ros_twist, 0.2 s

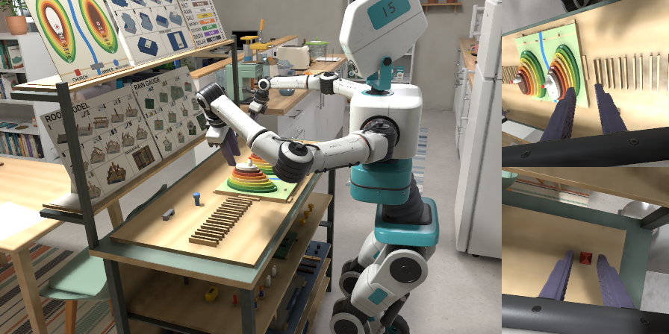R 683 -474 916, 37 0 -93, 0 -100 0, 39. L 482 255 1075, -3 -49 -87, 6 87 -49, 32. Base. Camera 8 1482 1574, 30 -88 -38, -95 -31 -4

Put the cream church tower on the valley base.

right_twist: {linear: {x: 0.020, y: -0.001, z: -0.044}, angular: {x: 0.00, y: 0.00, z: 0.00}}
right_gripper: {position: 0.039}
left_twist: {linear: {x: 0.000, y: 0.000, z: 0.000}, angular: {x: 0.00, y: 0.00, z: 0.00}}
left_gripper: {position: 0.032}
cmd_vel: {linear: {x: 0.000, y: 0.000}, angular: {z: 0.00}}
